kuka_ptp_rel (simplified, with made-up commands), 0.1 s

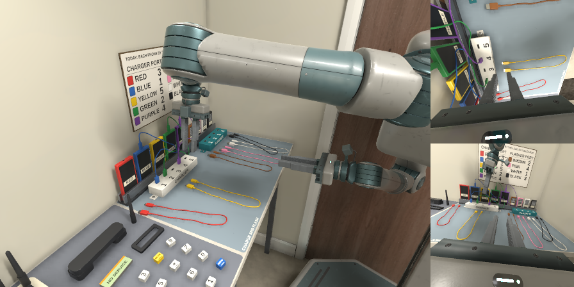R joints -4 5 -78 123 -73 -67 -123, 371 133 113, 96 27 -10, 28 -96 1, 26. L joints 104 41 -119 90 -84 79 -23, 645 342 144, -6 17 -98, -93 -36 0, 27. Torso joints 726. Base. Camera 7 814 569, 64 -61 -46, -69 -72 -1

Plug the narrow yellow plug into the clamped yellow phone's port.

L: PTP_REL {A1 0.38, A2 -0.32, A3 -0.65, A4 1.84, A5 -2.25, A6 0.14, A7 -3.65}
